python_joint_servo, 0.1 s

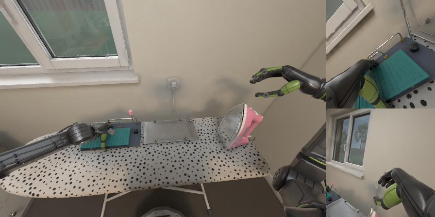R joints 28 38 41 107 91 -94 1, 426 -372 1202, 36 67 -65, 79 15 60, 36, tips 15 22 124, 21 72 125, 4 73 125, -12 73 122, -27 75 109. L joints 60 60 -82 112 35 -59 66, 491 251 878, 1 0 -100, -100 0 -1, 96, tips 15 21 118, 21 -115 119, 4 -116 120, -13 -116 117, -29 -113 96. Torso joints 459. Base. Head -6 43. Camera 105 -9 1433, 73 -7 -68, -10 -100 0
right.servo_j([0.491, 0.661, 0.711, 1.872, 1.588, -1.641, 0.021])
right.gripper.move(0.036)
right.move_thumb(0.015, 0.022, 0.124)
right.move_index(0.021, 0.072, 0.125)
right.move_middle(0.004, 0.073, 0.125)
right.move_ring(-0.012, 0.073, 0.122)
right.move_little(-0.027, 0.075, 0.109)
left.servo_j([1.055, 1.047, -1.428, 1.958, 0.613, -1.037, 1.146])
left.gripper.move(0.096)
left.move_thumb(0.015, 0.021, 0.118)
left.move_index(0.021, -0.115, 0.119)
left.move_middle(0.004, -0.116, 0.120)
left.move_ring(-0.013, -0.116, 0.117)
left.move_little(-0.029, -0.113, 0.096)
torso.move(0.459)
base.move(0.000, 0.000, 0.000)
head.move(-0.098, 0.750)

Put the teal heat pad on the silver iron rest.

right.move_thumb(0.015, 0.021, 0.125)
right.move_middle(0.004, 0.073, 0.126)
right.move_ring(-0.012, 0.074, 0.122)
left.servo_j([1.053, 1.051, -1.427, 1.964, 0.610, -1.038, 1.149])
left.move_thumb(0.015, 0.010, 0.124)
left.move_index(0.021, -0.107, 0.123)
left.move_middle(0.004, -0.103, 0.125)
left.move_ring(-0.013, -0.103, 0.121)
left.move_little(-0.028, -0.102, 0.103)
head.move(-0.100, 0.750)
